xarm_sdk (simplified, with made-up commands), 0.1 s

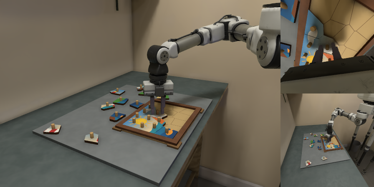R 608 -16 42, 0 0 -100, -82 -58 0, 28. Base. Camera 294 650 390, 48 -81 -35, -86 -50 -1
arm.set_servo_cartesian([607.9, -16.0, 42.2, 180.0, 0.1, -54.7])
arm.set_gripper_position(215)
base.move(0.0, 0.0, 0.0)

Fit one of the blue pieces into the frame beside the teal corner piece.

arm.set_servo_cartesian([608.8, -16.3, 53.2, 179.9, 0.1, -54.7])
